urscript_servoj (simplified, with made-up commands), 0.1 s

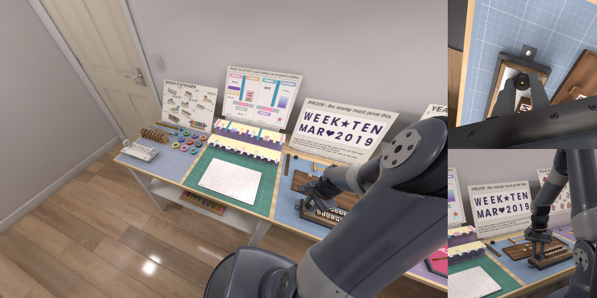R joints 12 30 110 0 40 44, 400 -74 46, 0 0 -100, 83 56 0, 23. Torso joints 465. Base. Camera 16 181 686, 65 24 -72, 35 -94 0
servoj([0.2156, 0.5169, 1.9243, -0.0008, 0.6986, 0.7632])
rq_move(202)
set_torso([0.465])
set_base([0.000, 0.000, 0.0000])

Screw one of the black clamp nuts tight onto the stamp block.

servoj([0.2139, 0.5191, 1.9222, -0.0020, 0.6995, 1.2283])
rq_move(255)
